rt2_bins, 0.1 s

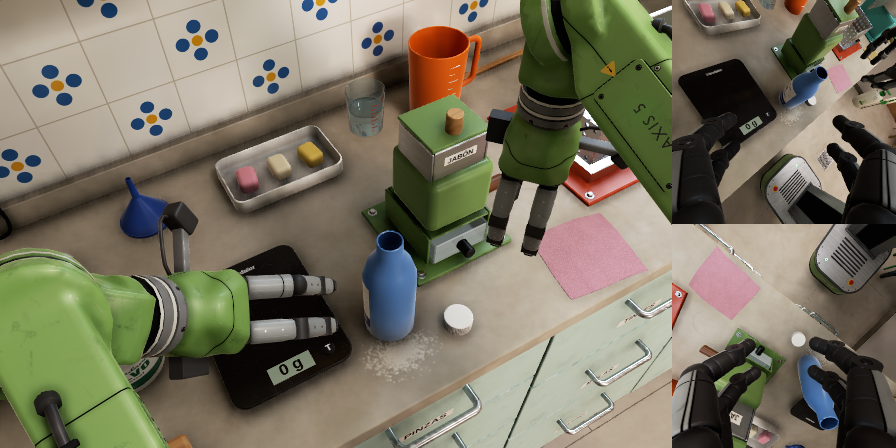R 590 -178 197, 0 0 -100, -61 79 0, 59, tips 18 -39 147, 18 36 147, -18 36 147, -18 -36 147. L 604 123 219, 25 -59 -77, -58 -72 37, 107, tips 18 62 146, 18 -61 146, -18 -61 146, -18 61 146. Camera 292 177 694, 60 -26 -75, -46 -88 -7

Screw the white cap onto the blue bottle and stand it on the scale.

0 129 134 122 129 126 140 157 128 125 129 128 138 130 128 138 130 128 118 130 129 120 123 120 118 122 37 128 128 128 128 128 128 128 128 128 128 128 128
